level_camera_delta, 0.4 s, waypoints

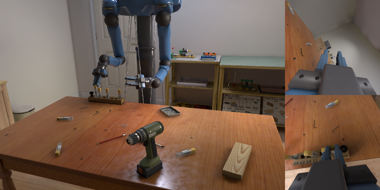R -360 488 1696, -23 71 -66, -94 1 33, 16. L -117 428 1548, -86 -23 -45, -7 -82 56, 28. Base. Camera 1367, -1 32 95, 100 3 0

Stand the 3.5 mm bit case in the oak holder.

R500505500500500500496 L500500500500500500500 B500500500
